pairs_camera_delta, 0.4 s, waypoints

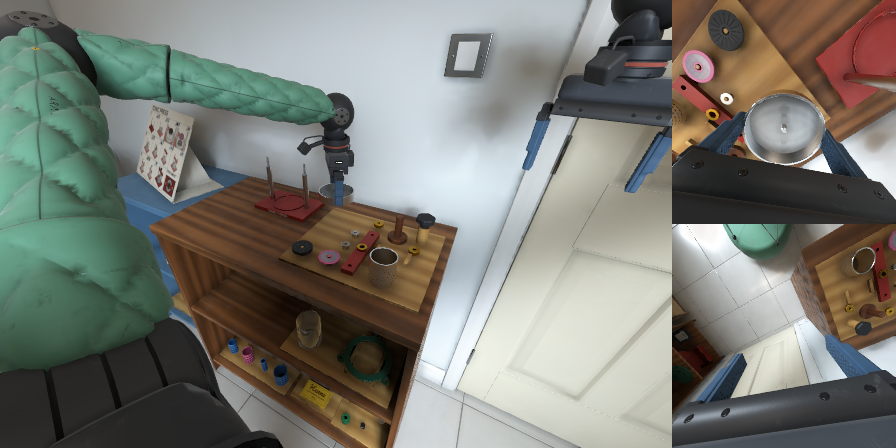R 348 -77 397, 0 84 54, -74 -36 57, 110. L 1 -90 768, 1 84 54, -12 -54 83, 99. Camera 1260, 0 -84 -54

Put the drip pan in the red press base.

R: position x=+0 y=+0 z=+0 rotation rx=+0.1 ry=+0.0 rz=+0.0 | L: position x=-72 y=-118 z=-6 rotation rx=-0.2 ry=+4.4 rz=+2.7 grip=-4
